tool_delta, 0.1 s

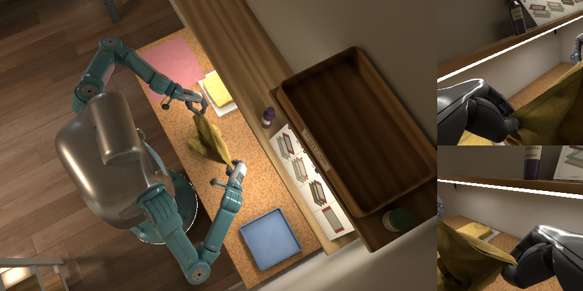R 35 1462 381, -38 78 50, 75 -6 65, 0, tips 13 46 121, 17 56 125, 4 57 125. L -89 1442 605, 23 90 -36, -96 15 -23, 0, tips 16 -45 122, 20 -57 125, 4 -54 124. Base. Camera 1698, -1 95 30, 100 1 0

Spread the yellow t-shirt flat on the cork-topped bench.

R506494489500499502501t506519491i503482492m501491496 L498503502498501500500t503481491i500518492m500507497
